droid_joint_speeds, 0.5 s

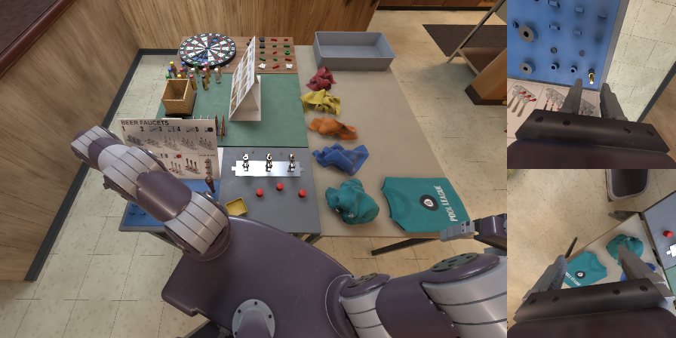R joints 43 20 4 114 0 42 -43, 322 -431 361, 0 0 -100, 0 100 0, 94. L joints 81 70 20 49 0 41 -56, 144 698 103, 0 1 -100, -41 91 1, 35. Torso joints 918. Base. Head 25 60. Camera 1 30 920, 45 21 -87, 42 -91 0

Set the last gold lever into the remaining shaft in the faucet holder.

[0.00, 0.00, 0.00, 0.00, 0.00, 0.00, 0.00, 0.00, 0.01, 0.10, -0.02, -0.06, 0.02, -0.02, -0.02, 0.75, 0.000, 0.000, 0.000, 0.000, 0.00, 0.00]
